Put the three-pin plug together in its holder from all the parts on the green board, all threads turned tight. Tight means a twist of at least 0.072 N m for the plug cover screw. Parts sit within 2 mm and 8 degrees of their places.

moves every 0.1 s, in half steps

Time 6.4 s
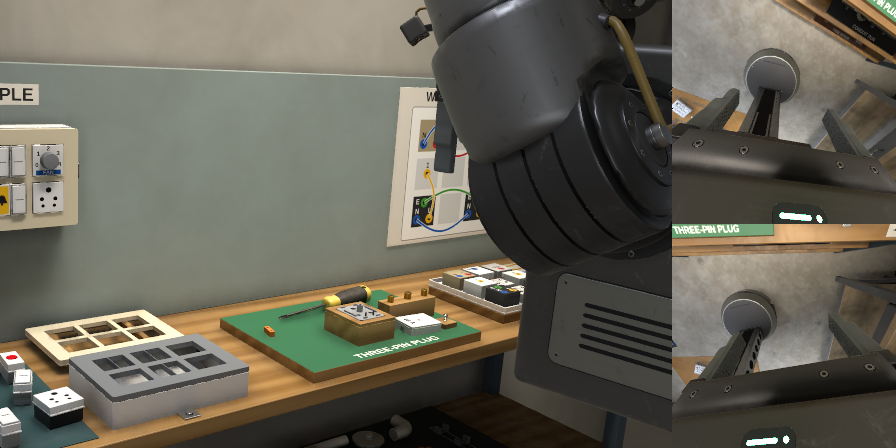C513 R597544559500600500564500577110e656457542 L540532477500600500564500577110e506440423

hold
B500500506
B500500519
R497500500 L499500498 B500500533
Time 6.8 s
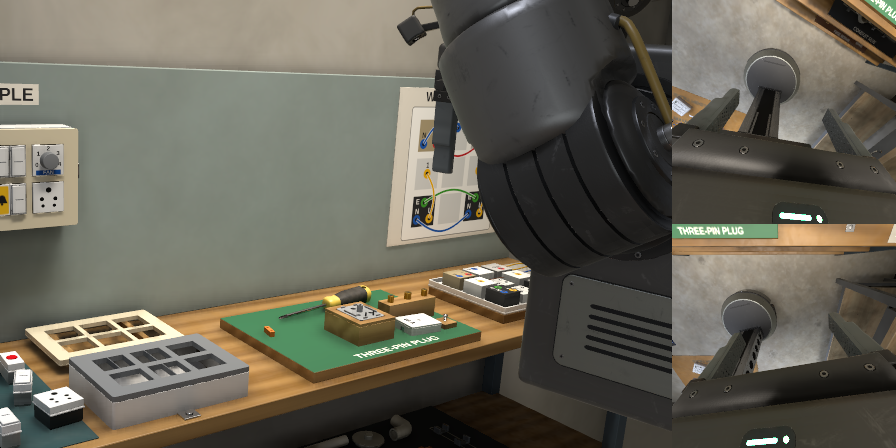C513 R593544559500600500562500579110e653457543 L539532475500600500562500579110e506440422

B500500535
B500500523
hold
R506500501
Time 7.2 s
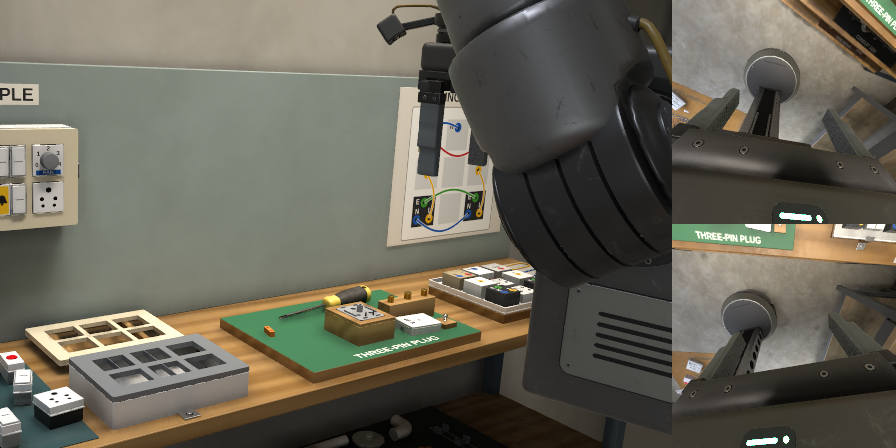C513 R583544559500600500557500582110e644457548 L534532471500600500557500582110e506440415

hold
hold
L497500500
R496498498
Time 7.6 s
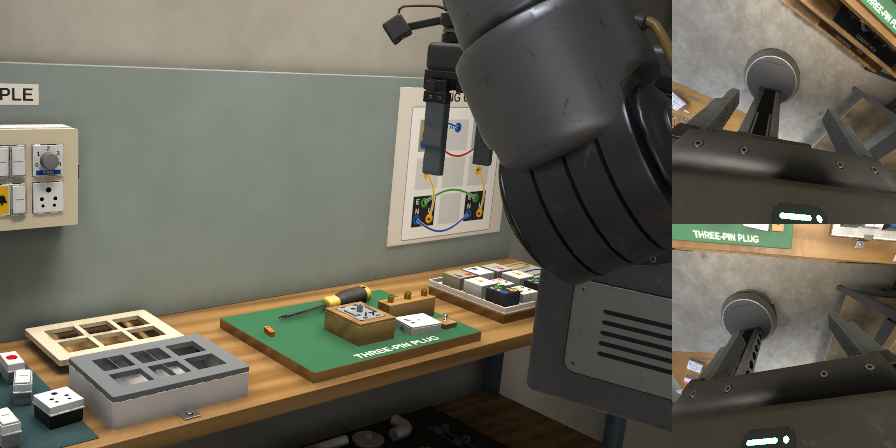C513 R585544559500600500557500582110e644457547 L535532472500600500557500582110e506440416

hold
hold
hold
hold
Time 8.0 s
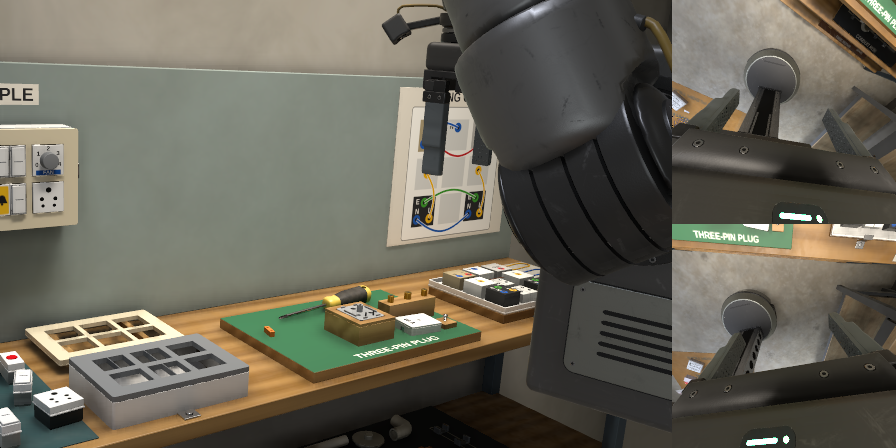C513 R585544559500600500557500582110e644457547 L535532472500600500557500582110e506440416

hold
hold
R501500502
R507500507498500504500
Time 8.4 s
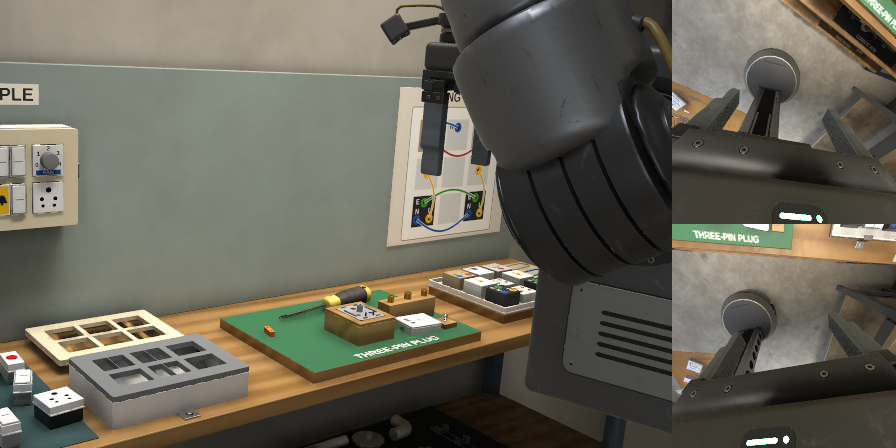C513 R585544559500600500557500582110e644457547 L535532472500600500557500582110e506440416

R514502512497502507500
R517504517496502508500e533518501
R521508519496502508500e536520499
R522510521495502511500e543528502
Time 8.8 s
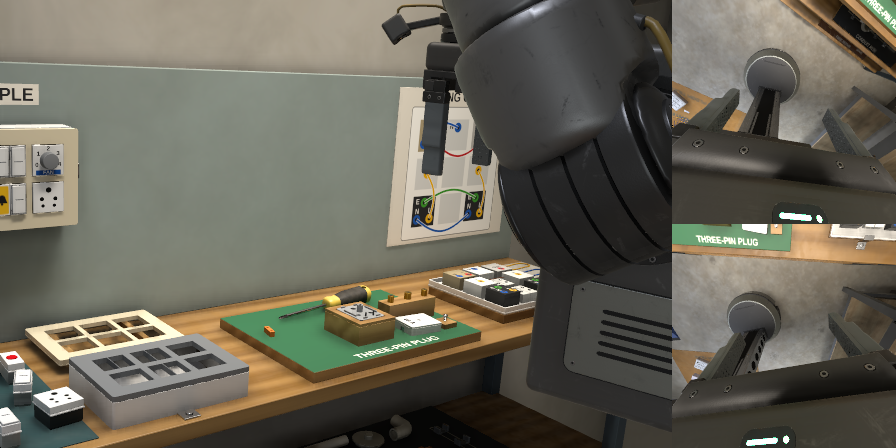C513 R589545563494600497558506581110e651461548 L535532472500600500557500582110e506440416

R526514523494500512500e551540503
R527520525492500516500e554548503
R527528525490498517500
R526534523489496520500
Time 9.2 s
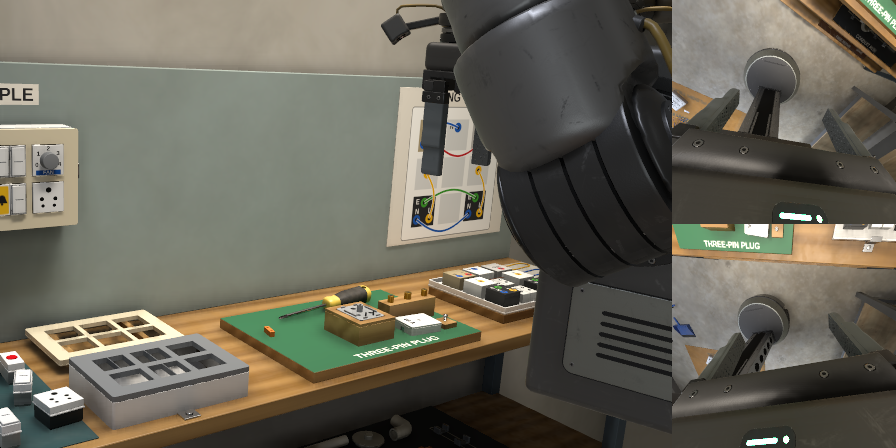C513 R594550568483598490556518581110e661471548 L535532472500600500557500582110e506441416

R522542521489494520500
R516552516488492521500
R508560511488488521500e533588519
R497566507488484521500e523594523
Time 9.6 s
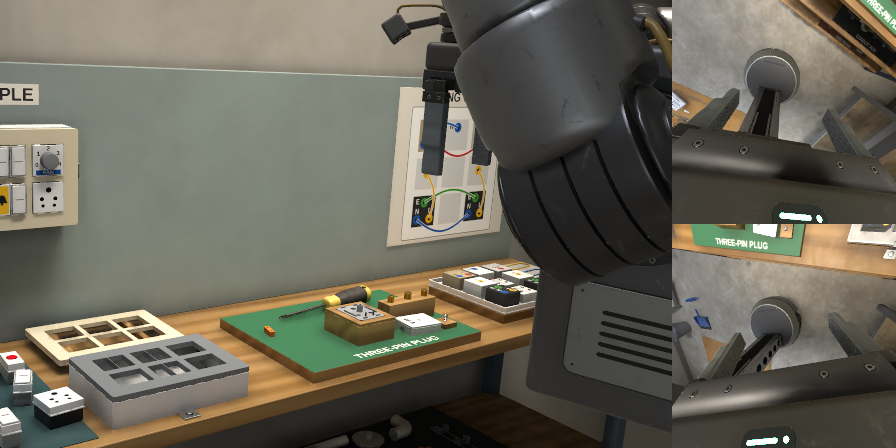C513 R597561571469593480547533582110e671487551 L535532472500600500557500582110e506441416

R485570503488480521500e510598527
R473574497489476523500e498596528
R459574490490470524500e484598533
R448572485492466523500e468592538
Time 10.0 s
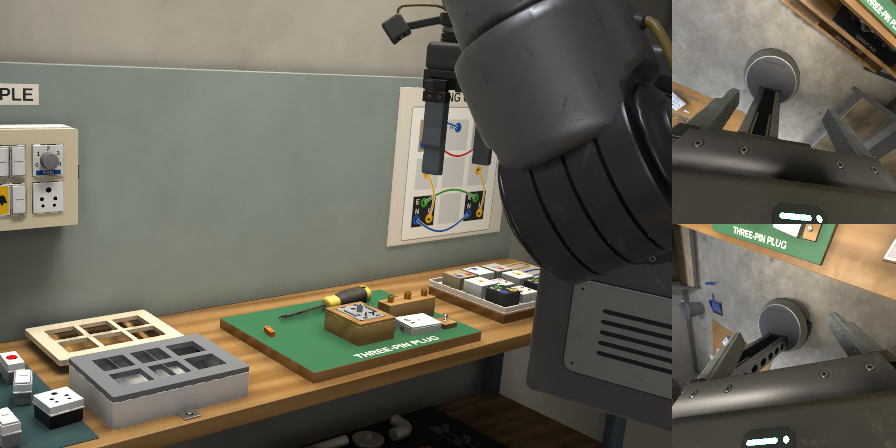C513 R591575570460585467525545586110e671506557 L535532472500600500557500582110e506440416

R437570481495464521500e452584539
R431564478498460518500e441576542
R424558475500458517500e428564541
R422548477504456517500e418548541
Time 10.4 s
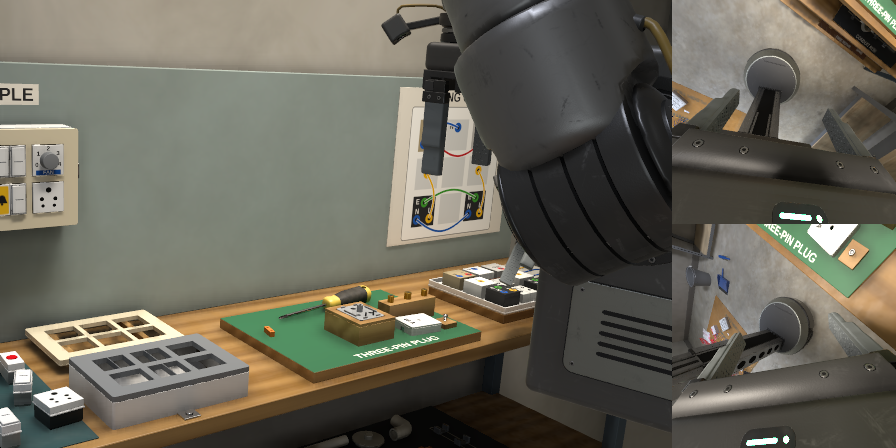C513 R576588566460579453494548587110e659522565 L535532472500600500557500582110e506440416

R421540478508452514500e406530540
R427532480511452512500e405514535
R429522486514452510500e402498530
R437516493519452509500e405486525
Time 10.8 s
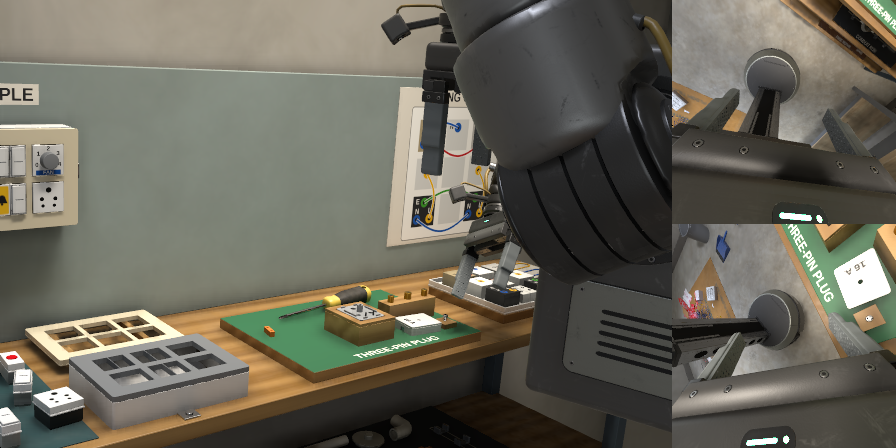C513 R562594563471580448461540583110e640526572 L535532472500600500557500582110e506440416

R443510506522454507500e404476524
R453506524526458502500e409466513
R460504541530462501500e416454510
R468502559535468497500e425450504
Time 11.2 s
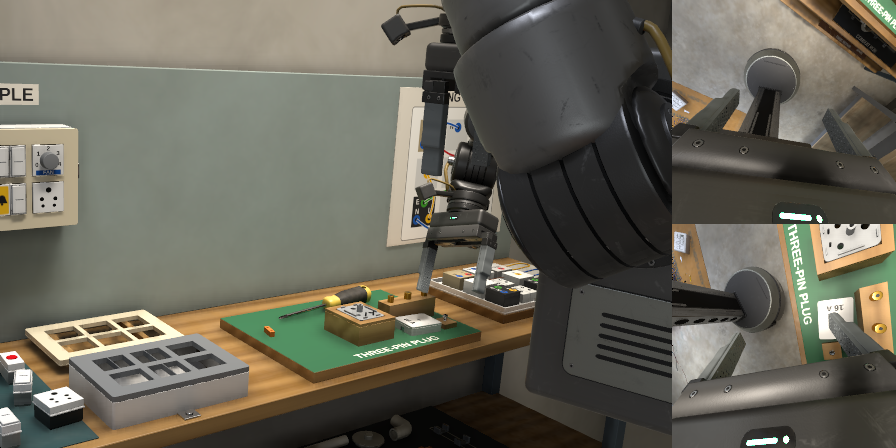C513 R552596568483588457437524574110e621519576 L535532472500600500557500582110e506441416

R476496571537472496500e434444500
R484490575537476493500e444448498
R488480577534478493500e449448494
R493474573533480491500e457450491
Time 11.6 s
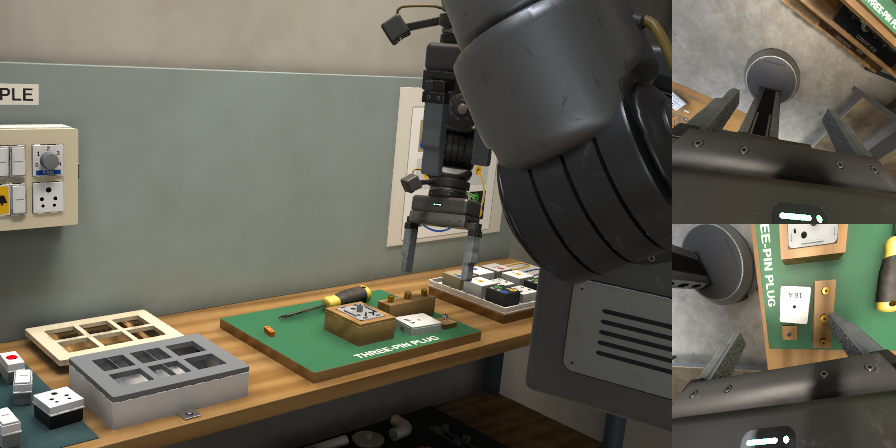C513 R549593584492597477425510566110e609509575 L535532472500600500557500582110e506440416

R496470571531482492500e466450490
R499468562527486493500e473456490
R502470555523490494500e479464491
R501472543518492494500
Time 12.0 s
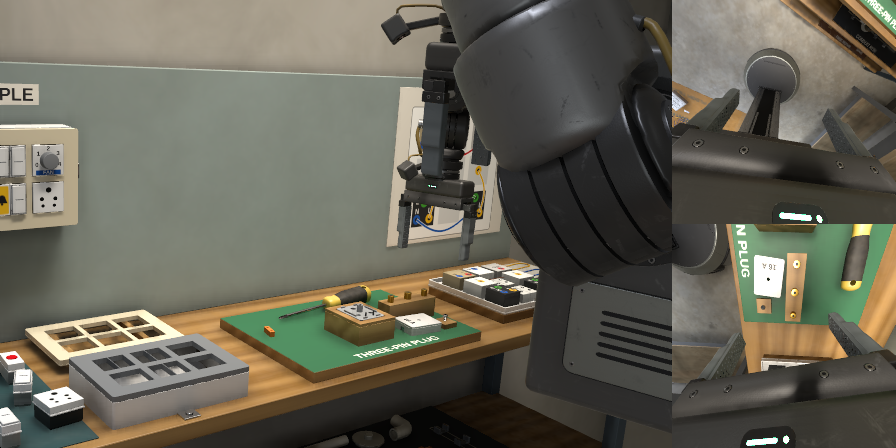C513 R549587596498600494420502560110e603500573 L535532472500600500557500582110e506441416

R500480532515494497500
R501486522510496497500
hold
hold
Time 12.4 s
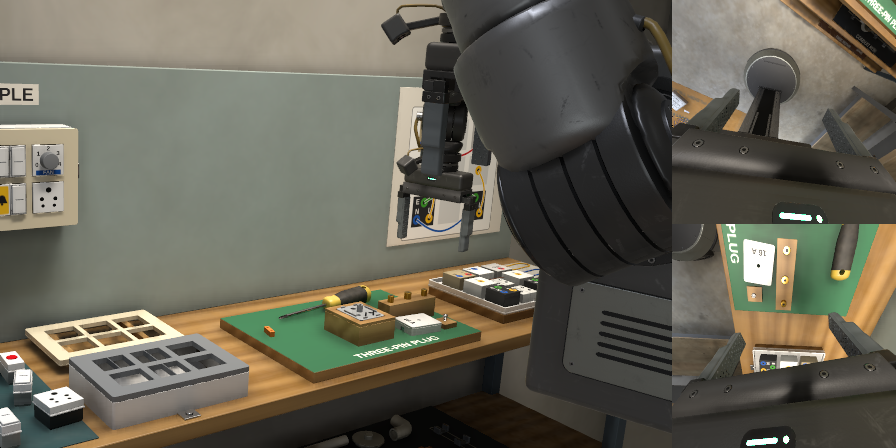C513 R549584600500600500418500558110e601497572 L535532472500600500557500582110e506441416

hold
R500512500500500500460
R500530500500500500460
R502562499500500500460
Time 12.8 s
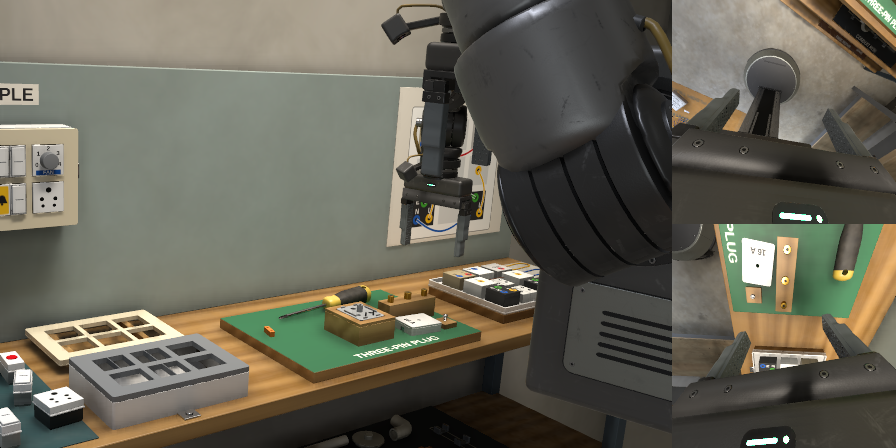C513 R549588600500600500418500558087e601499573 L535532472500600500557500582110e506441416

R500584500500500500460
R502576499500500500460
R500548500500500500460
R499520498500500500473
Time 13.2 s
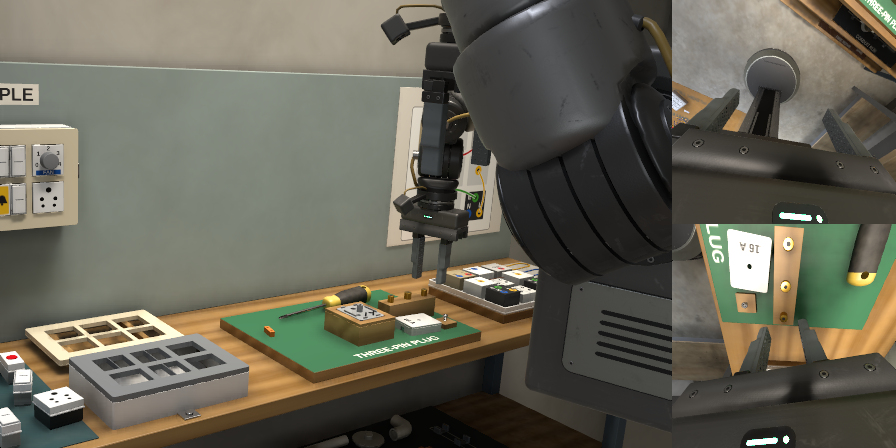C513 R549602600500600500418501558030e599507574 L535532472500600500557500582110e506441416

hold
hold
R500500500
hold
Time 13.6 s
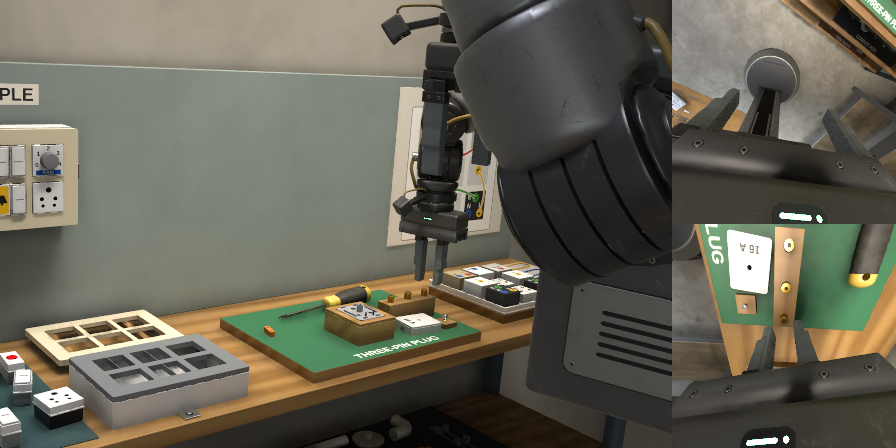C513 R549602600500600500418500558024e599507574 L535532472500600500557500582110e506441416

hold
hold
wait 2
R499502498
R499508498
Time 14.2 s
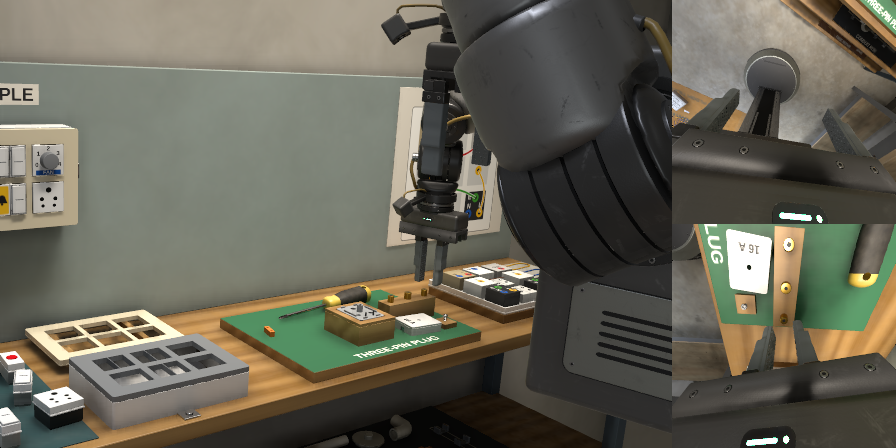C513 R549602599500600500418500558024e599508574 L535532472500600500557500582110e506441416

R497516500
R497522500
R497520500
R499512498
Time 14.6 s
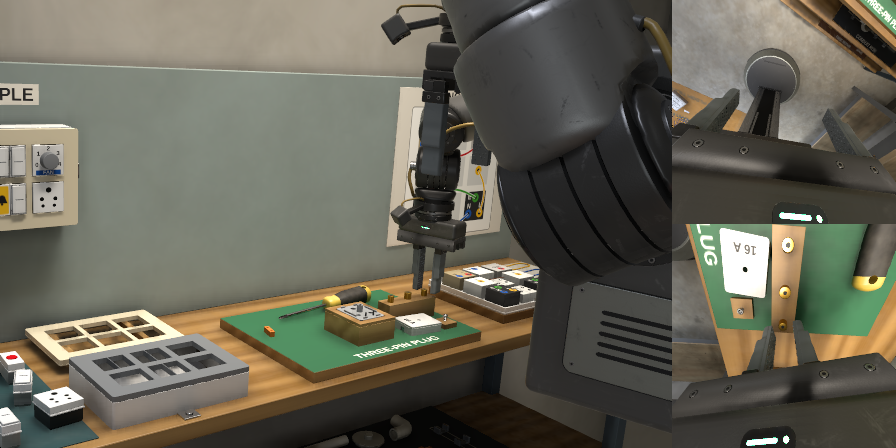C513 R548606600500600500418500558024e598510574 L535532472500600500557500582110e506441416

R499506498
hold
hold
R500498500501500502475
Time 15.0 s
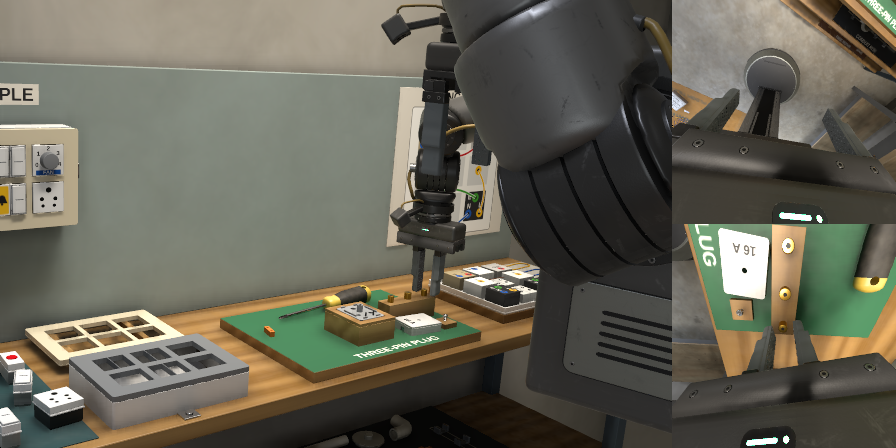C513 R548606599500600500418500558024e597510574 L535532472500600500557500582110e506441416

hold
R500500500500500500500
hold
hold
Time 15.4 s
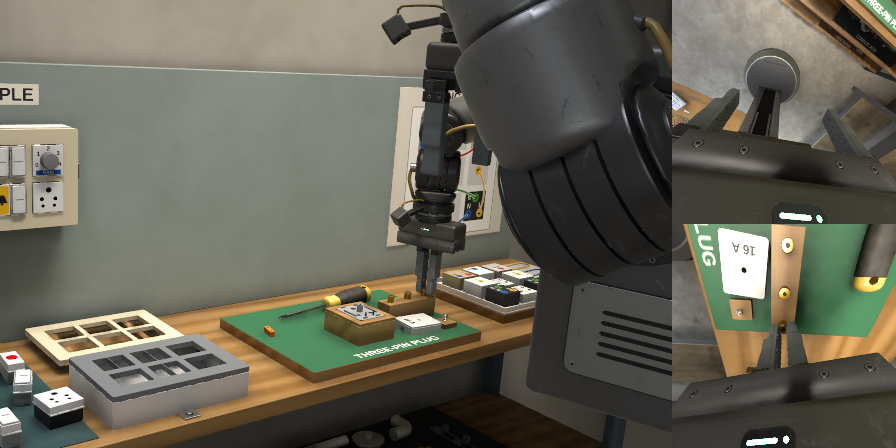C513 R548606599500600500418500558009e598510574 L535532472500600500557500582110e506441416

hold
R499486498
R499470498
R500446500
R498436497
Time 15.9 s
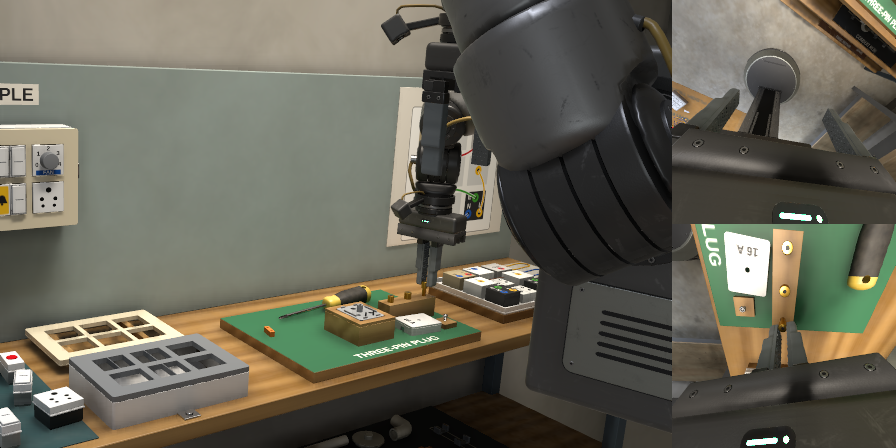C513 R548601599500600500418500558009e599507574 L535532472500600500557500582110e506441416

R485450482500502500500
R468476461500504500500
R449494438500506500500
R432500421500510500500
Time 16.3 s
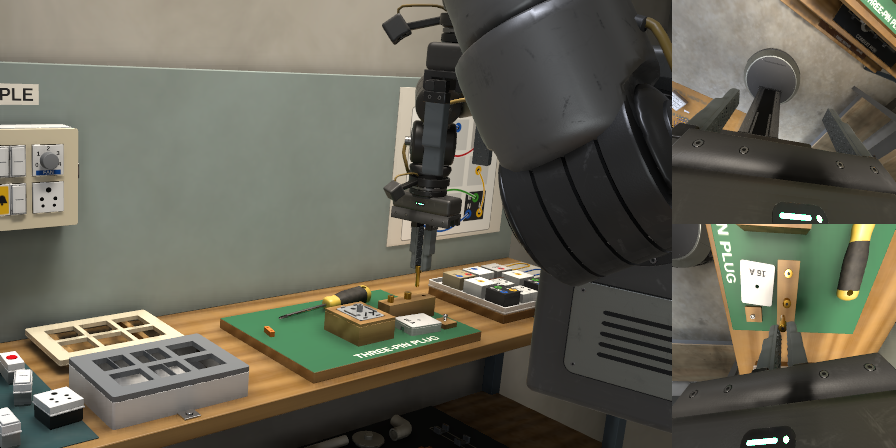C513 R543594593500600500420500560009e597504573 L535532472500600500557500582110e506441416

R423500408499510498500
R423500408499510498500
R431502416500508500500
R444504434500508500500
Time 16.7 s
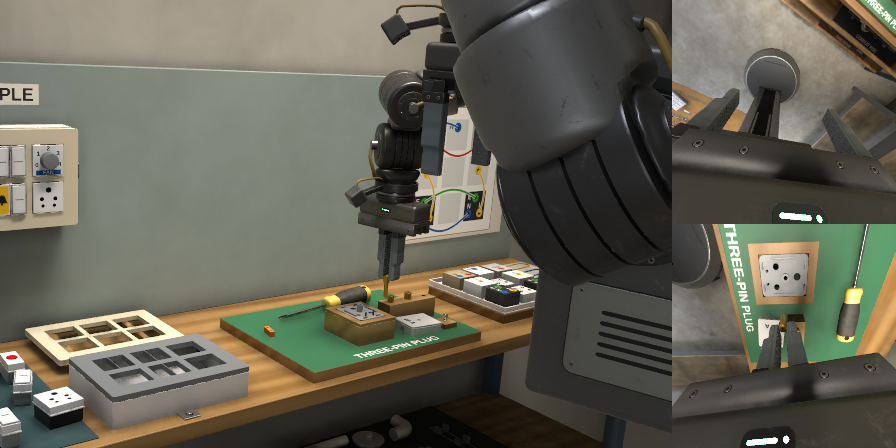C513 R528595575500600500424500565009e585505570 L535532472500600500557500582110e506441416

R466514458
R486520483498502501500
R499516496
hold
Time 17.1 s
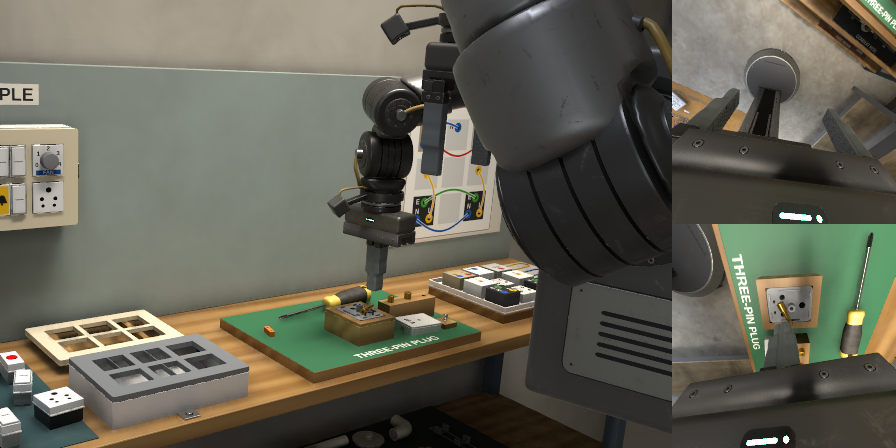C513 R523598570500600500426500567000e580507568 L535532472500600500557500582110e506441416

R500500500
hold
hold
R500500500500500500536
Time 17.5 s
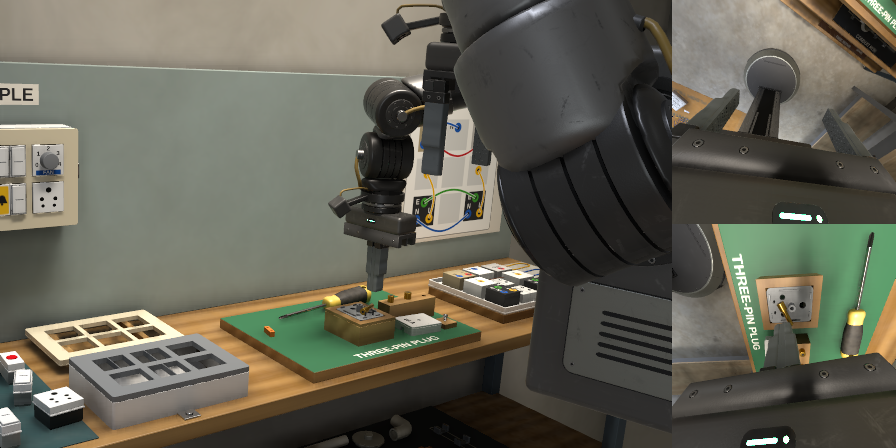C513 R523598570500600500425500567000e580507568 L535532472500600500557500582110e506441416

hold
hold
hold
hold
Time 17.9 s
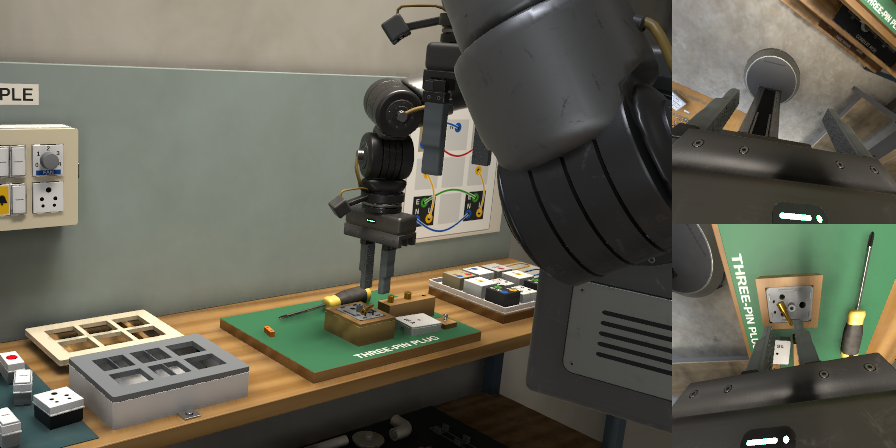C513 R523598570500600500425500567033e580507568 L535532472500600500557500582110e506441416

hold
hold
hold
R500502500500498500481
R498508501500492500500
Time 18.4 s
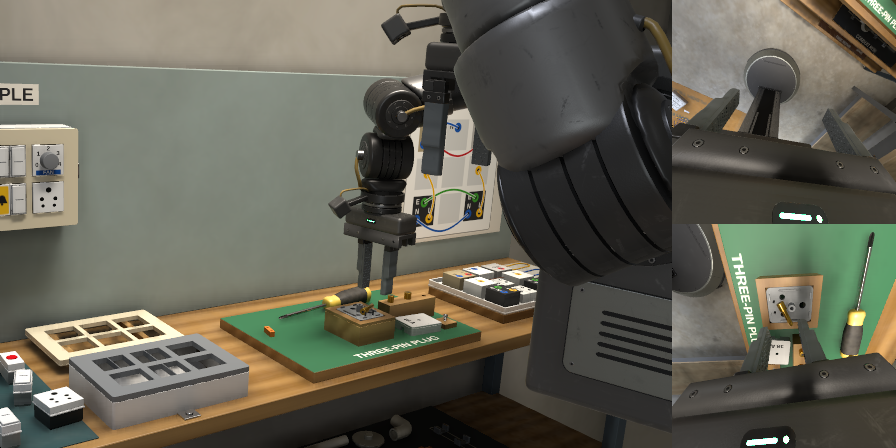C513 R523598570500600500425500566036e580507568 L535532472500600500557500582110e506441416

R498518504500484500500
R497528507500476500500
R499532508500472500500
R496532508500472500500
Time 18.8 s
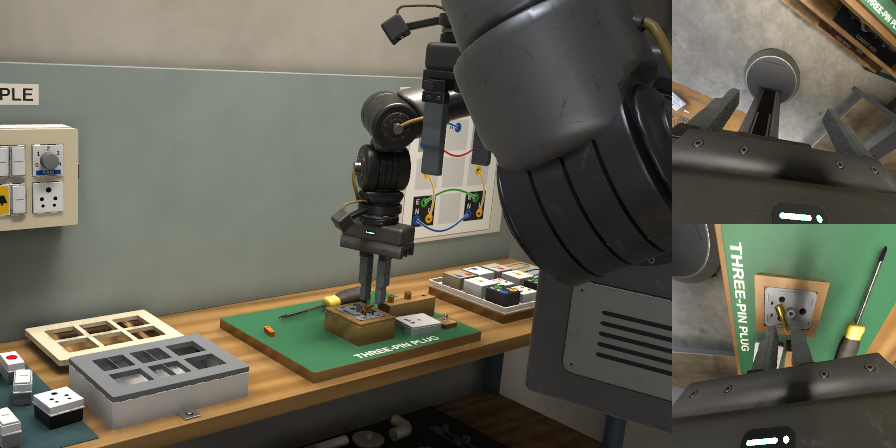C513 R523604571500600499415500552017e579510568 L535532472500600500557500582110e506441416

R496524505501480502500
R497514502501488502500
hold
hold
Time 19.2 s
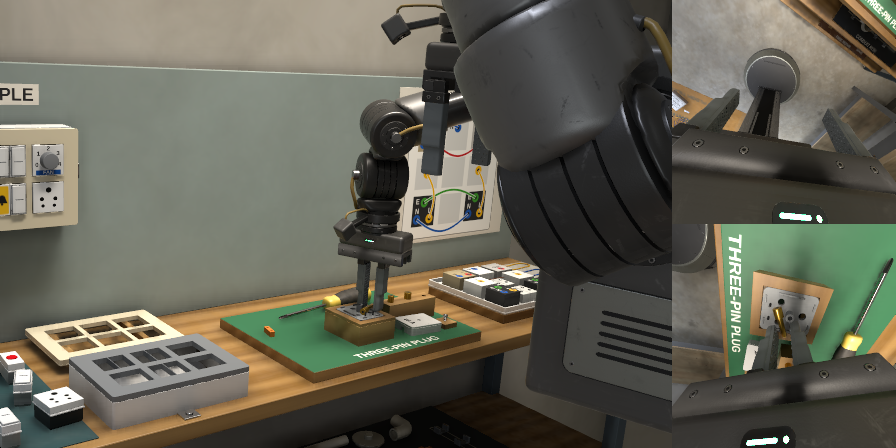C513 R522606572500600500411500546017e578512568 L535532472500600500557500582110e506441416

hold
R500500500500500500483
hold
hold
hold
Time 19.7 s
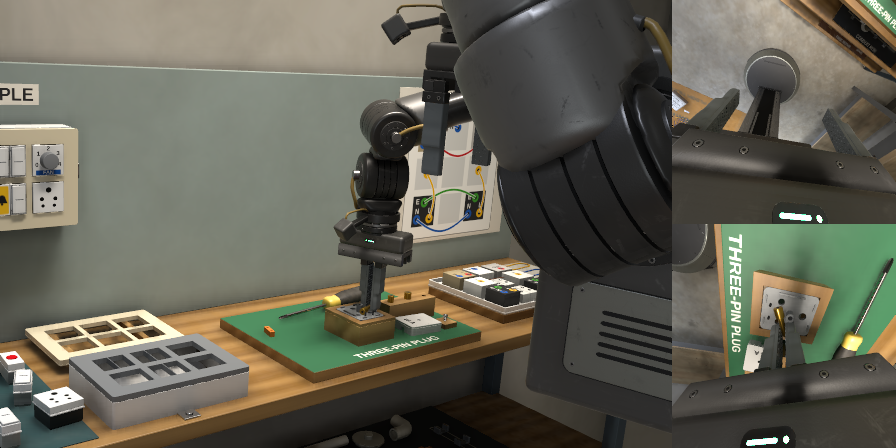C513 R522606572500600500411500546006e578512568 L535532472500600500557500582110e506441416

hold
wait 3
R500486500
R499476498500494500500
R490476490500476500500
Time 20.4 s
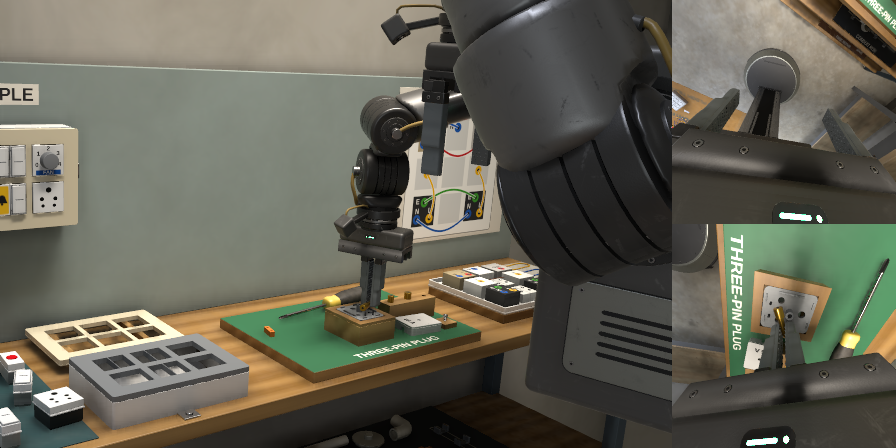C513 R522604572500600500410500545006e578510568 L535532472500600500557500582110e506441416

R478486479500452500500
R465494468502428499500
R456498462502410499500e452478473
R453500457500400500500
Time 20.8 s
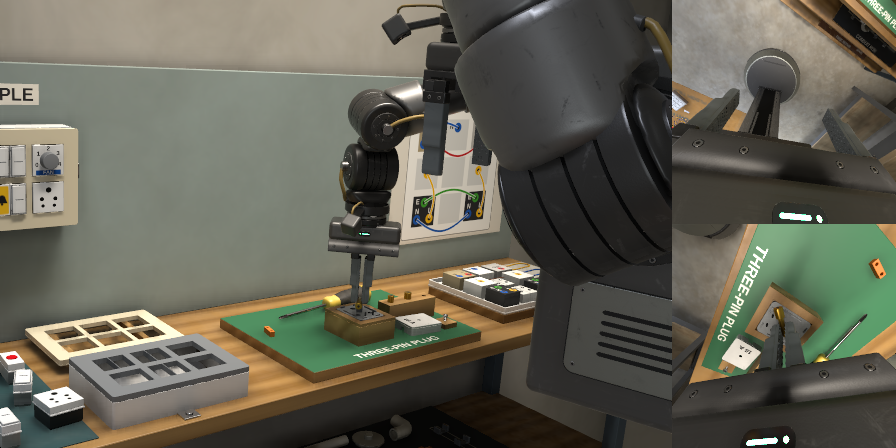C513 R516602566500600500400500501006e572507564 L535532472500600500557500582110e506441416

R452500456500398500500
R453502457500398500500
R453506457500398500500e450500467
R454522459500400500500e450516467
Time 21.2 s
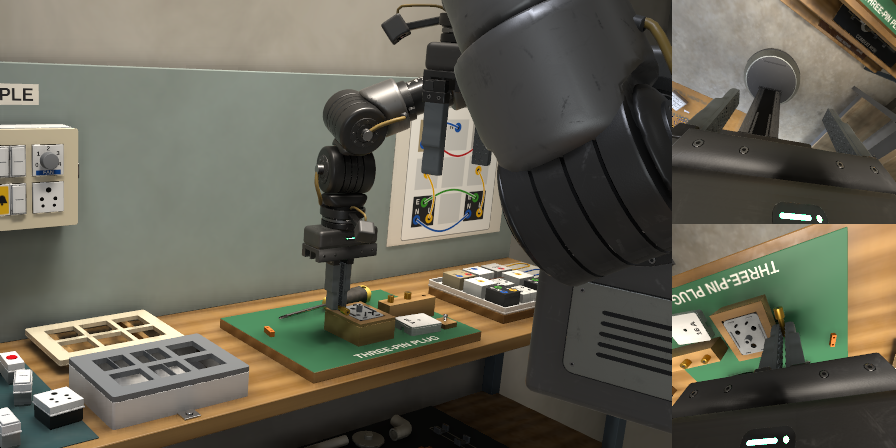C513 R507603558500600500424501435006e561505558 L535532472500600500557500582110e506440416

R454540459498404501500e454528469
R465554468498424501500e463540475
R475554479500446500500e470542482
R490542490501474502500e485532489
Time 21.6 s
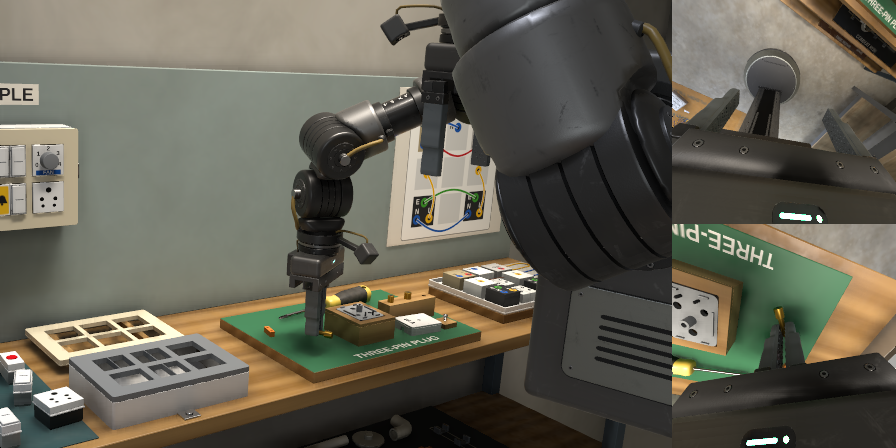C513 R499612551501600500468500405006e553512552 L535532472500600500557500582110e506441416

R495524496501490502500
R502514499
R500500500
hold
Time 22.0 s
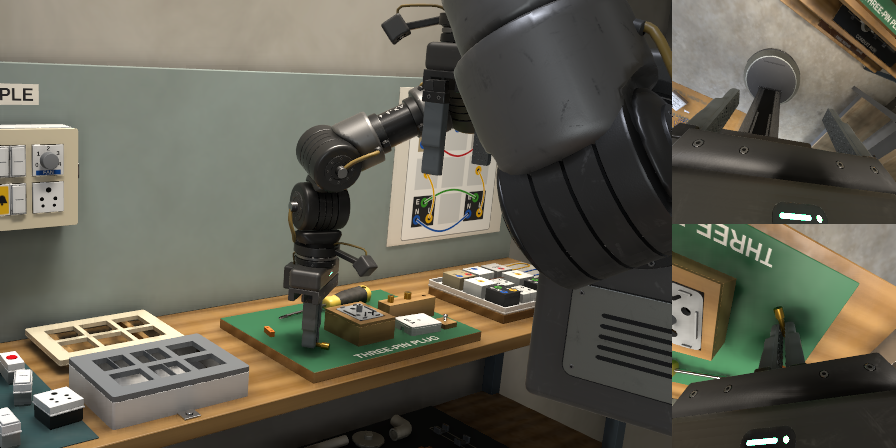C513 R499616551500600500472500404006e552514551 L535532472500600500557500582110e506441415

hold
hold
R500500500500500500514
hold
hold
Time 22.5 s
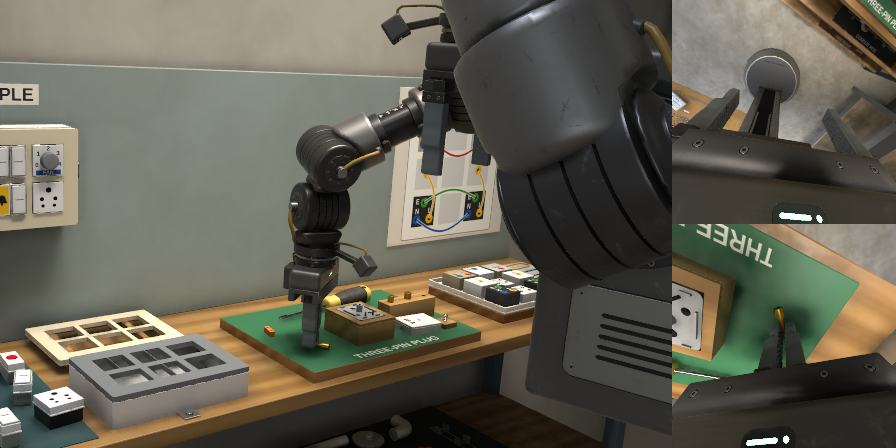C513 R499616551500600500472500404014e552514551 L535532472500600500557500582110e506441416

hold
hold
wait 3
R503498500502500506504
R504496499504500517500
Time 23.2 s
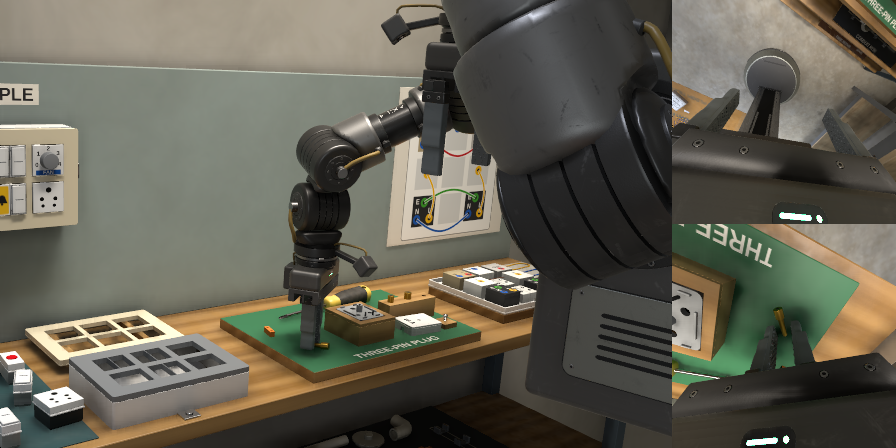C513 R499616551499600501472500404020e553514552 L535532472500600500557500582110e506441416

R507496500509500537500
R510494497515500556500
R514492495517500566500
R514492492518498571500
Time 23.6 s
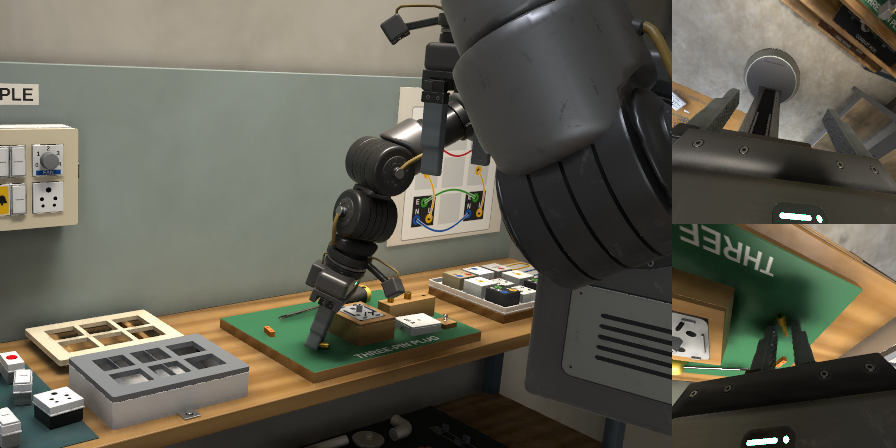C513 R500615550466594510473500404020e571515565 L535532472500600500557500582110e506441416

R514494492518498571500
R513494494517500566500
R513496498515502548500e601586522
R511498502509502530500
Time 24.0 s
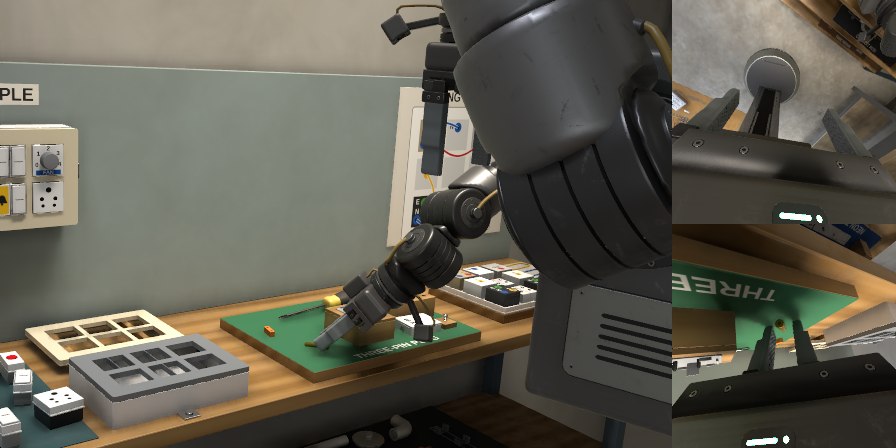C513 R503614549431570520473500404024e593529573 L535532472500600500557500582110e506441416

R504498502506500515500
hold
hold
hold
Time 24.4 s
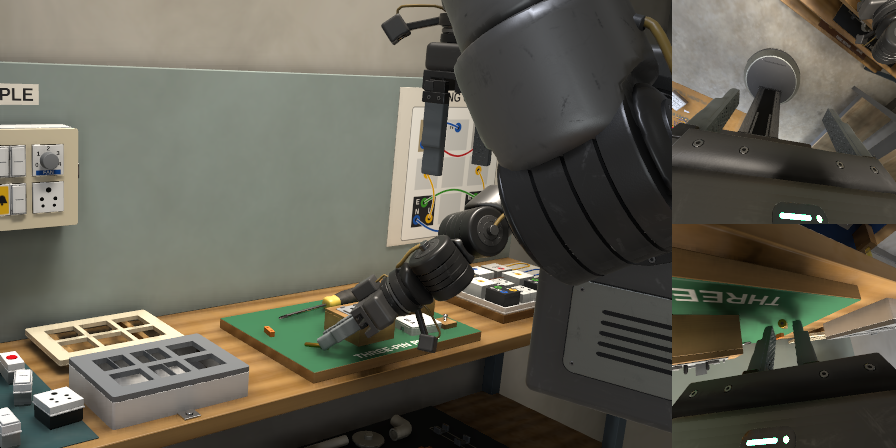C513 R504613549427564521472501404024e597534573 L535532472500600500557500582110e506441416

hold
R500504500
R498506501
R497506500
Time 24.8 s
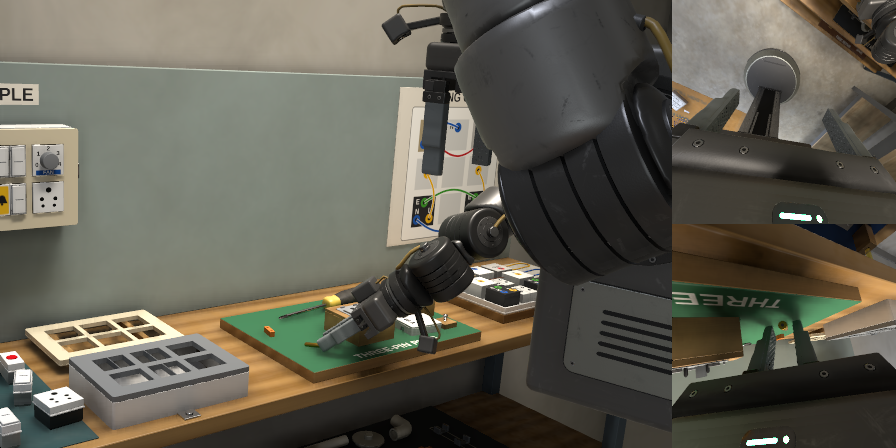C513 R504614549427564521473500404024e597534573 L535532472500600500557500582110e506440416

R497504500
hold
hold
R502500499498500501476
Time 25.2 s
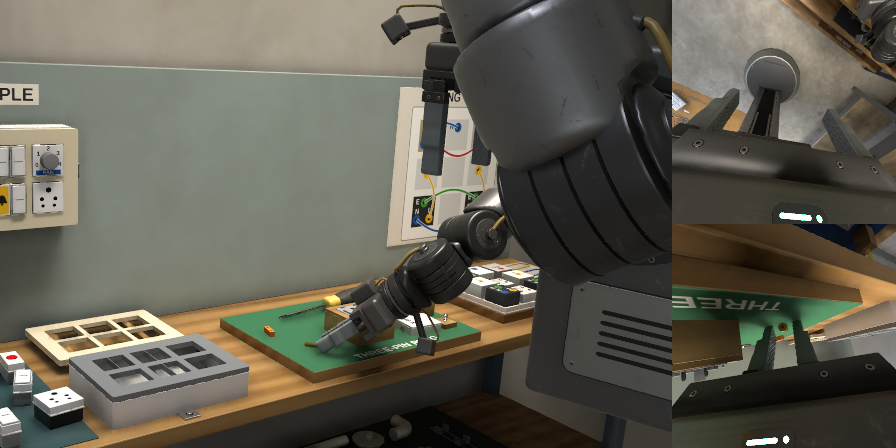C513 R503615549427564521473501404024e597534573 L535532472500600500557500582110e506440416

hold
R500500500
hold
hold
hold
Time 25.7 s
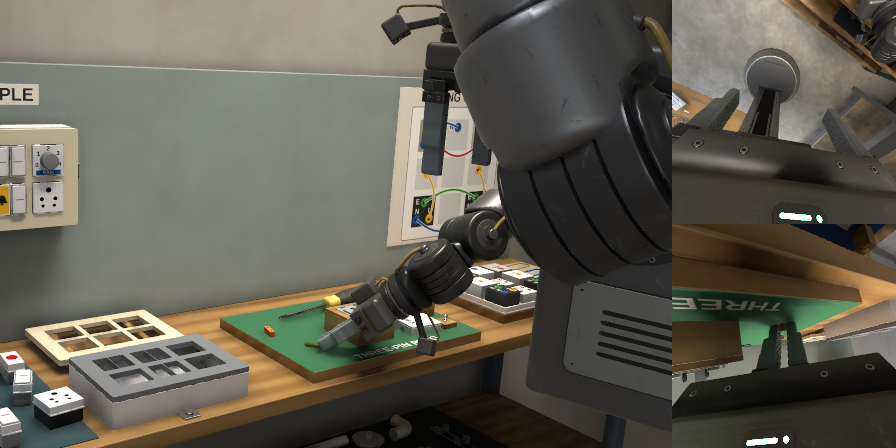C513 R503615549426564521473500404010e597535573 L535532472500600500557500582110e506440416

R500484500
R500464500497502500500
R503436505484510502500
R511422509465522503500
